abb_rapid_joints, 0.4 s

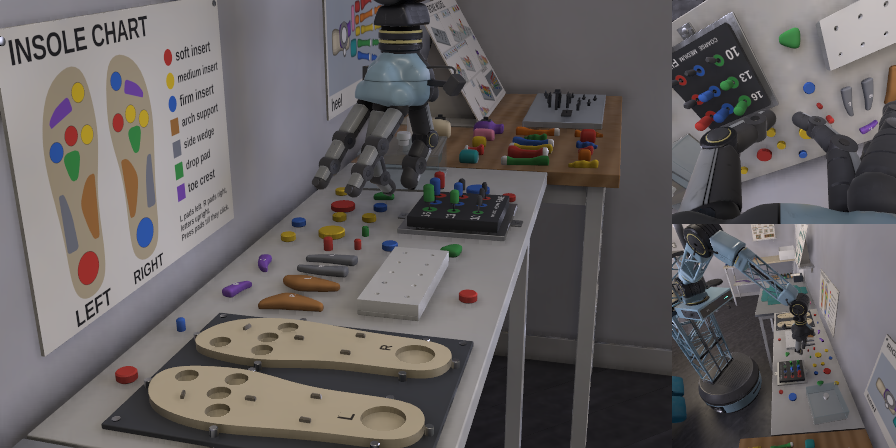R joints 23 53 22 83 -20 48 -80, 823 -112 890, 0 4 -100, 9 100 4, 21, tips 0 -23 176, 30 124 157, 0 21 179, -30 125 157. Torso joints 542. Base. Camera 154 814 1210, 61 -72 -32, -77 -64 -3
MoveAbsJ [22.9,53.4,21.6,83.5,-20.2,47.6,-80.5], vmax, fine, tool0;
g_MoveTo 21.3;
Set_thumb [0.0,-23.1,176.1];
Set_index [30.3,124.4,157.1];
Set_middle [0.0,21.5,178.6];
Set_ring [-30.3,124.6,157.0];
Set_torso [542.4];
Set_base [0.0,0.0,0.0];

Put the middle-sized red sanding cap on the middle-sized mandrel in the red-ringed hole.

MoveAbsJ [16.9,58.5,23.5,76.9,-23.7,50.0,-86.1], vmax, fine, tool0;
g_MoveTo 21.6;
Set_thumb [0.0,-23.5,176.1];
Set_index [30.3,125.0,156.9];
Set_middle [0.0,21.8,178.5];
Set_ring [-30.3,124.8,156.8];
